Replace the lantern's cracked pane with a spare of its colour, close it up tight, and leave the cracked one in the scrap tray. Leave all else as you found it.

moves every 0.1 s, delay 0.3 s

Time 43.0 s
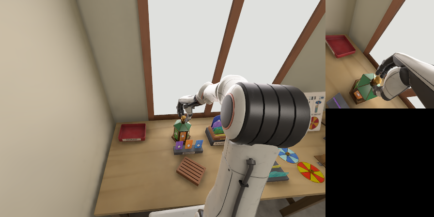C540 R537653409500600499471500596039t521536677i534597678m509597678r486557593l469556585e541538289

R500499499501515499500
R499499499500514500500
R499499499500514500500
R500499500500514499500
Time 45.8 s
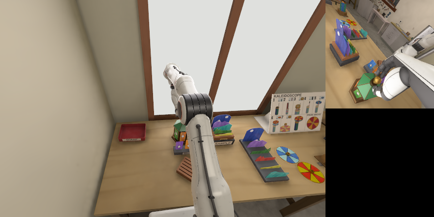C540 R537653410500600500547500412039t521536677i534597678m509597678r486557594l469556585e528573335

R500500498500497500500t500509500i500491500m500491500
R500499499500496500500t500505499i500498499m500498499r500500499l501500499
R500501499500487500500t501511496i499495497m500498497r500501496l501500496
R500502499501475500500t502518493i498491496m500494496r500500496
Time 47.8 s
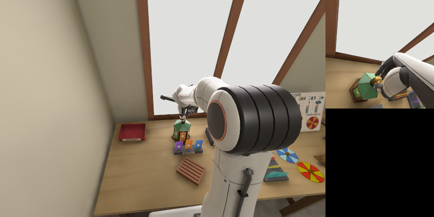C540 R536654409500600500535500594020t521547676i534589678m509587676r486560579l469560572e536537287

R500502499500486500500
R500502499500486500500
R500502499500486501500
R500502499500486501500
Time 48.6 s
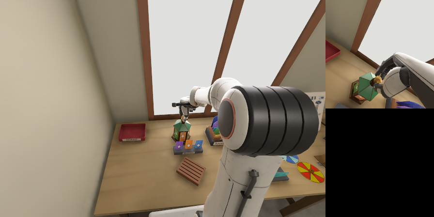C540 R537654409501600501488499599020t521547676i534589678m509587677r486560579l469559572e539538287

R499502499500475501500
R500502500500472501500
R500502500500466501500
R499501500500460501500
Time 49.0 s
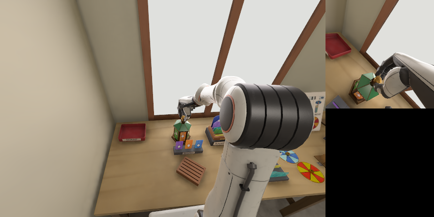C540 R537654409501600501460500592020t521547676i534589678m509587677r486560579l469559572e542539292

R499502500499455501500
R499502500499451501500
R500502500498450501500t505519494m499494498r500501500
R500502499498451501500
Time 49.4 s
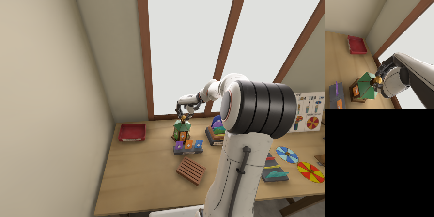C540 R537654410501600502419500558020t521546676i534589678m509587677r486560579l469559572e547545305

R499502499498458501500
R499502499498469500500
R499502499498481500500
R500502498498492500500
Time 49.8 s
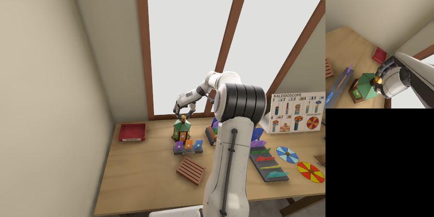C540 R537654410500600502401500489020t522546676i534589678m508587677r486561579l469559572e549559322

R500502498
hold
hold
R500500498499501500500t502511497i499493498m500497499
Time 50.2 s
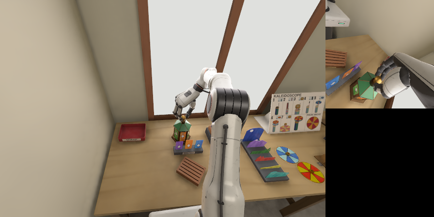C540 R537654410500600501406500465020t522546676i534589678m508586677r486561579l469559572e549563327

R500498498500502500500t500501500i500499500m500499500
R500497498500503500500t500499500i500501500m500501500
R500497498t500499500i500502500m500502500
R500497498500503501500t501499500i500502500m500502500
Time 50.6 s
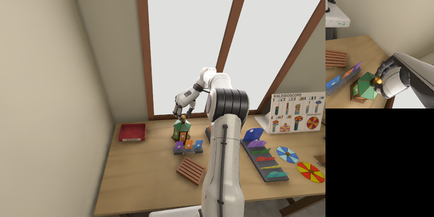C540 R537653410500600500406500467021t521545676i534589678m508587677r486561579l469559572e549563327

R500497498500506501500t501498500i500503500m500503500
R501498499500515500500t501493500i500506500m500507500r500498503l500499502
R501499499500525500500t500492500r500497509l501497508
R501498498500536500500t500494500m501505501r500499507l501498505
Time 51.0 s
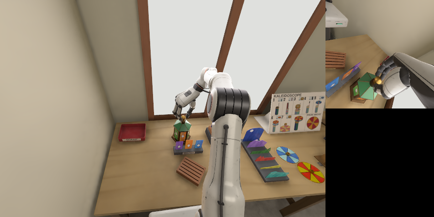C540 R537653409500600500404500472027t521543676i534592678m508589677r486561579l469559572e549562325

R500498498500544500500t500498500r500499504l502497505
R500498498501548500500r500500503l501498504
R500498498502549500500m500501500l501498504
R500498497502546500500r500500503
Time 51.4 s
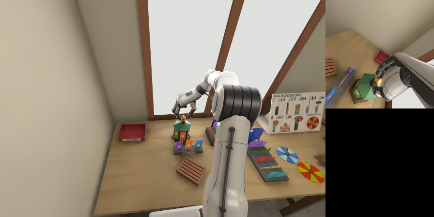C540 R537653409500600499401501513040t521535676i534597678m509596678r486558587l469557578e549552314

R500498497502542500500r500500503l500500502
R500499498502536500500r500500503
R499498499501529500500r500500503l500501502
R500499499501524499500r500499502
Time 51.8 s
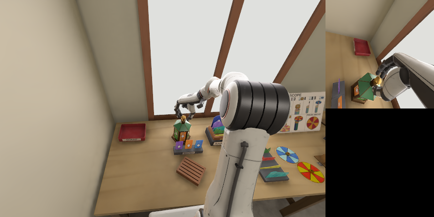C540 R537653409499600499439501579040t522535676i534597678m509597678r486558591l470554583e544541297

R500499499501522499500
R499499498500519499500
R499499499500517499500
R499499499500516499500
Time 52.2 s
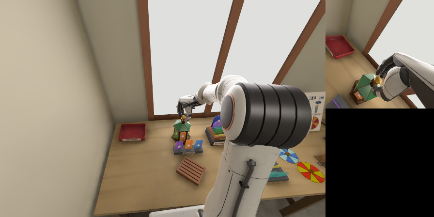C540 R537653409499600500474500597040t522535676i534597678m509597678r486557594l470555584e540538289

R500499500500515499500
R500499500500514499500
R500499499500513499500
R499499499500514499500
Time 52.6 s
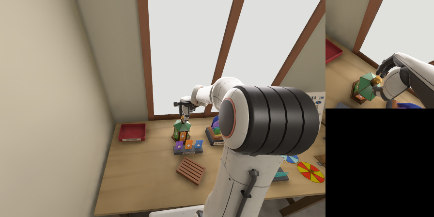C540 R537653409499600499496500600040t522535676i534597678m509597678r486557594l470555585e538537286

R500499499500516499500
R500499499500517499500
R500499499500519499500
R500499500500523499500
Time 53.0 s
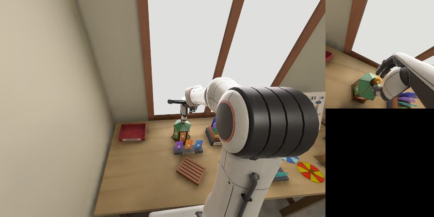C540 R537653409499600500518501598040t522535676i534597678m509597678r486557594l470555585e537537286

R500499500500528500500
R499500500500535500500
R499500500499541499500
R499500500499546499500
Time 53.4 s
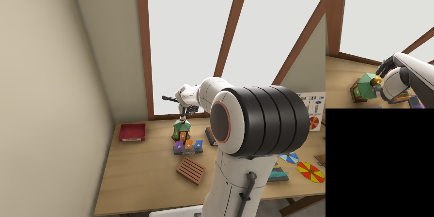C540 R537653409499600500547500588040t522535676i534597678m509597678r486557594l470555585e534538288

R499500500499547500500
R498501499498548500500
R498501499497549500500
R498501500498549500500
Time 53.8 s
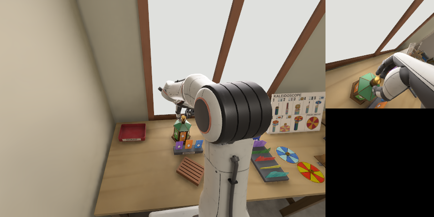C540 R537652409499600502590500543041t522535676i534597678m509597678r486557594l470555585e528543301

R499501500498550501500
R500501499498551501500
R500502499498549502500
R499502500499541502500
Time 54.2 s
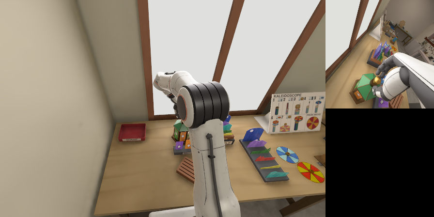C540 R537652410501600502596500471041t522535676i534597678m509597678r486557594l470555585e524557320

R500501500499533502500
R500501499499518502500
R500501499499506502500
hold
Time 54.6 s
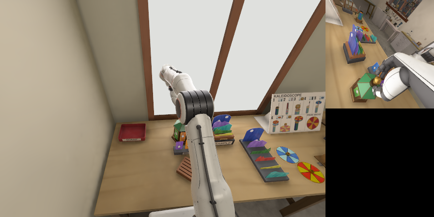C540 R537652410501600501556500417041t522535676i534597678m509597678r486557594l470555585e527571333

R500500499500500501500
hold
hold
R500499498500499500500t500502500i500497500m500498500
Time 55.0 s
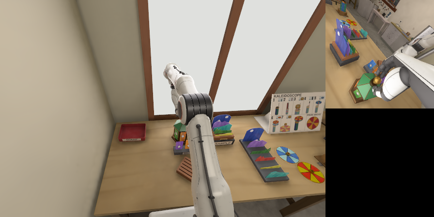C540 R537653410500600500547500412041t522535676i534597678m509597678r486557594l470555585e528573335

R500499498500498500500t500507500i500492500m500492500
R500499499500498500500t500511500i500488500m500488500
R501499499500496500500t500511500i500493500m500489500
R501501499500487500500t500503500i500499500m500495500
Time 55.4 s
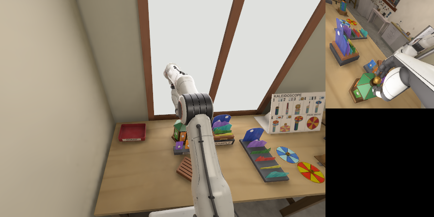C540 R536653410500600500548500412035t522538676i534594678m509594678r486557594l470555585e528572334

R500502499500475500500t500502499i499495499m500498499
R500503498501462500500t501510496i499491497m500495497r500501497l501501497
R500504498501454500500t502519494i498487496m500492496r500500496l501501496
R500503499501449499500t502521493i498487496m500491496r500500496
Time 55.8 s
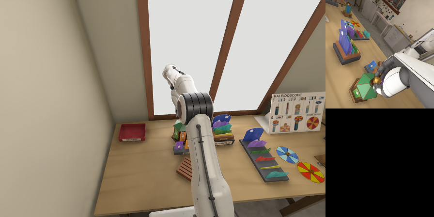C540 R537653410500600500560500420023t521544677i534590679m509586679r486557594l470555585e526568331

R500502499501448499500t502521494r500500496l501501496
R500502499501449500500r500500496
R500502498501450500500r500500496l500501497
R500502498501452500500r499501496l500500497
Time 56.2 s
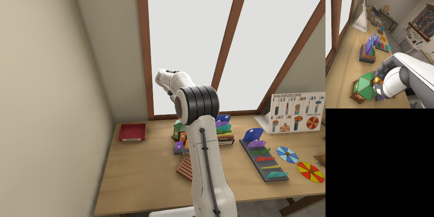C540 R537653410500600500599500487020t521545676i534587678m509585677r486557589l470557580e525552315

R500502498501452500500
R500502499501454500500t503520494r500501496l500501497
R500502498501457500500
R500502498501463501500r500501497l500501497
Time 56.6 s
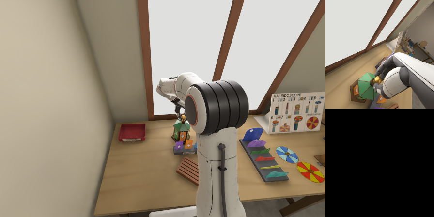C540 R537653410500600499587500549020t521545676i534587678m509585677r486558585l470557576e530541297

R500502498501470501500
R500502498501475501500r499502498l500501499
R500502498501480501500
R500502498500483501500
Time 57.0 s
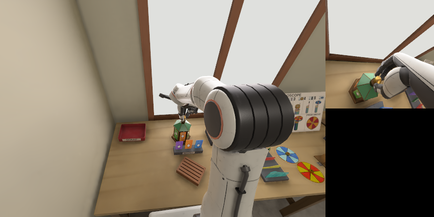C540 R537653409501600499539500592020t521545676i534588678m509585677r486559581l469559573e535538288

R500502498500485501500
R499502498500486501500
R499502498500486501500
R499502498500486501500
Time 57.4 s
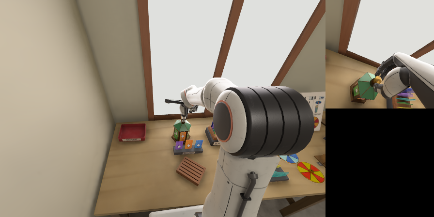C540 R537653409501600500515500599020t521545676i534588678m509585677r486560580l469560573e537537286

R500502498500486501500
R499502498500485501500
R499502498499483501500
R499502498499482501500
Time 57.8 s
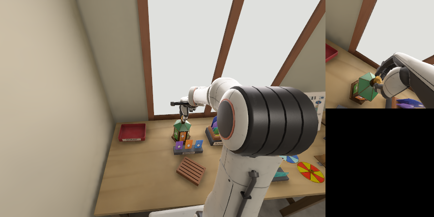C540 R537653409501600500491500600020t521545676i534588678m509585677r486560580l469560573e539537287

R499501498500479501500
R499501498500475501500t504520494r500502499
R500500499500471501500
R500499499500465501500
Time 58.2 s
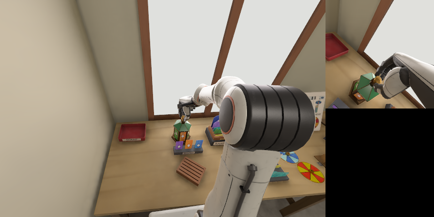C540 R537653409501600500464500593020t521545676i534588678m509586677r486560580l469560573e541539290

R500498499500460501500
R500497499499456501500
R500497499499454501500
R500497499499452501500
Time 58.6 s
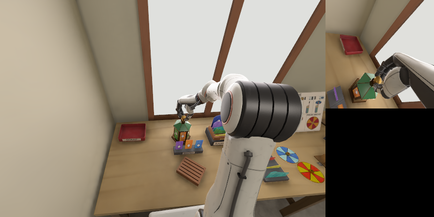C540 R537653409501600501422500563020t522545676i534588678m509585677r486561579l469560572e546543301

R500499500499452500500
R500499500499458500500
R500500500498468500500
R500498499498481500500
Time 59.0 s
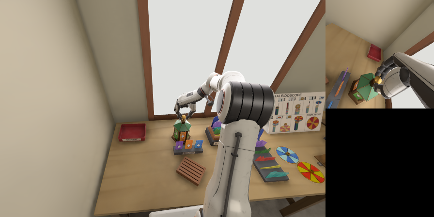C540 R537652409500600502400500505020t522545676i534588678m509585677r486561579l469560572e549555319

R500496499498493499500
R500495499
hold
hold
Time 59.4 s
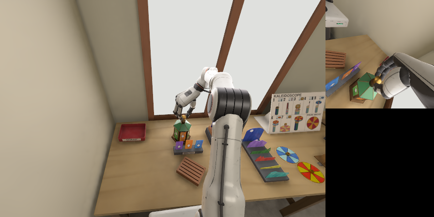C540 R537652409499600501406500466020t522545676i534588678m509585677r486561579l469560572e549563326

R500493499m499492498
R499486498
R494485495500502500500
R488490492500504500500
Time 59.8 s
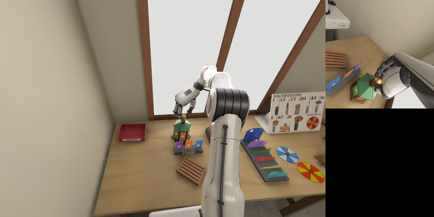C540 R537651410500600500406500466020t522545676i534588678m509585677r486561579l469560572e548563327

R479502487500506500500
R472513483500508500500
R467525480500511501500
R465533480501513501500
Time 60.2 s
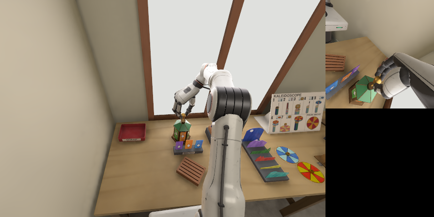C540 R532647407500600500404500471020t522545676i534588678m508585678r486561579l469560572e546558322

R466540479501513500500
R467542480501513501500
R469543481501514501500
R469544481501514501500
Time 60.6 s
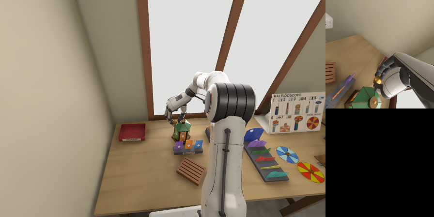C540 R517662398501600499401501488020t522545676i534588678m508585678r486561579l469560572e541552315

R470543482501513501500
R473540483501512501500
R479533486501510501500
R486525490501507501500
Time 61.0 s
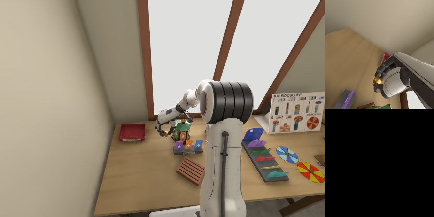C540 R504681391500600499400500509020t522545676i534588678m508585678r486561579l469560572e537551314

R492519495
R496517497501501500500
R499513499
R500511498
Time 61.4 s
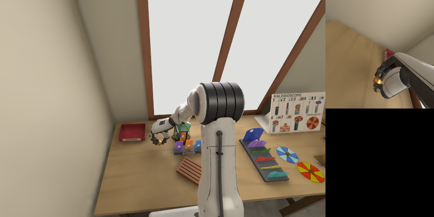C540 R497692387500600499402500519020t522545676i534588678m508585678r486561579l469560572e534552316

R501506499t501520494
hold
hold
hold
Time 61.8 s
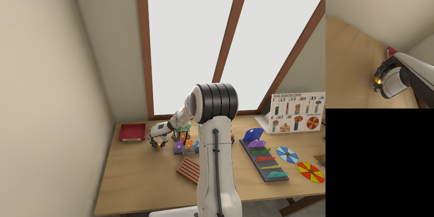C540 R496698386500600499402500519020t522545676i534588678m508585678r486561579l469560572e534555319

hold
hold
hold
R500499500
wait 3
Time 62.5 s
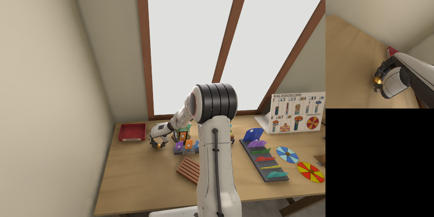C540 R496698387500600500402500520020t522545676i534588678m508585678r486561579l469560572e534555319

Rt501510497i499493498m500496498
Rt500499500i500499500m500499500
Ri500501500m500501500
R501497499t500499500i500502500m500502500
R501491499t500499500i500503500m500503500
R501484499t500498500i500503500m500503500
R501478499t500492500i499508500m500511500r500497504l501497503
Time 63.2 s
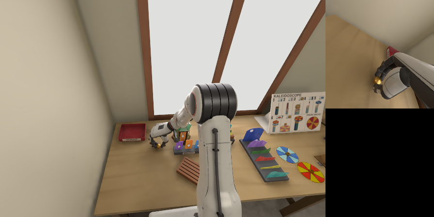C540 R496698387500600500402500520024t522543676i535590679m508586678r486561579l469560572e534554319

R501474499500501501500t500486500i499512499m500515499r500498504l500498504
R501473499499505502500i499512500m500514500r500497509l501497508
R503473501498509503500i500507500r500500506l500500505
R505467502497515504500r500499504l501499503
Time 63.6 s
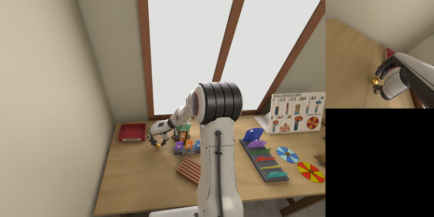C540 R496688387499600500402499521046t521532676i534600678m508600678r486559583l469557576e534550314

R507463502496519506500r500500503l501500502
R507464501497519506500r500500503l501500502
R506469501497517505500m501500500r500500503l500500502
R504476500497513504500r500500503l500500502
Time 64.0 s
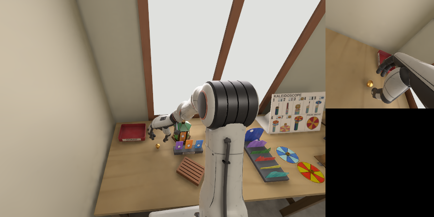C540 R498675387493600497409495540055t521528676i534605678m508605678r486558589l469556581e536544304

R503485500498508503500r500499502l500500502
R502493500500504501500r500499502l501500502
Rl501499501
R500499499500500500500
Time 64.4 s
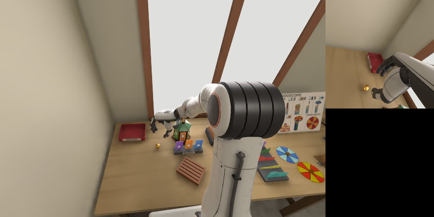C540 R499665388486599496419491558055t521528676i534605678m509605678r486558593l469556583e537540296

hold
hold
Rt500496501i499506501m499494497
Rt500483503i496521503m498476482
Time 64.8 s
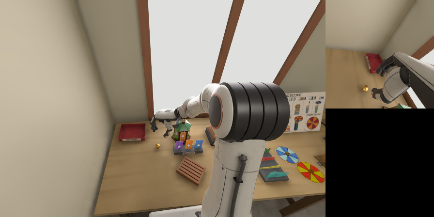C540 R499665388485599496420491559055t521528676i534605678m509605678r486557594l470555584e537540295

Rt500469502i493530501m498459454
Rt500466499i492534497m500467441
Rt500474496i491523495m501484451
Rm501497479
Ri497503499m501499492
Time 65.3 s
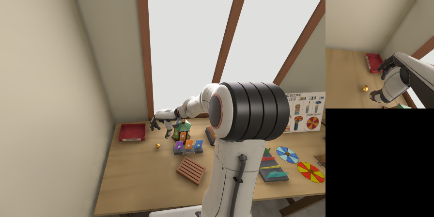C540 R499665388485599496420491559081t521498679i527637680m507564632r486557594l470555584e537540295

Rm501501496
R501499499t500507501i500498501
R505495501499504501500t500513502i500492502
R511489504498509503500t500515501i500489502m500500499
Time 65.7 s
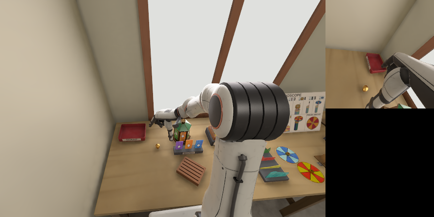C540 R499665388485599496420491559099t521485675i521648676m509561608r486557594l470555584e537540295

R518482506498514504500t500512500i500489500
R523478508497518505500t500510499i500495498
R527476509496521507500t500511500
R530477511496522507500t500513500i500495499
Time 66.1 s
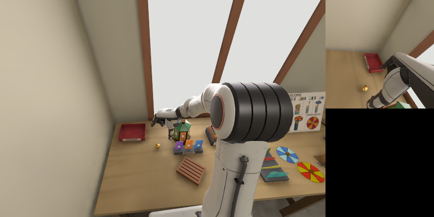C540 R503660390481598496428489569076t521501677i521634680m509562605r486557594l470555585e539539291

R532483512496522506500t500513500i500489500
R534487513496523506500t500510500i500487500
R535492513496523507500t500508500i500488500
R536496514496523507500t500502500i500488500
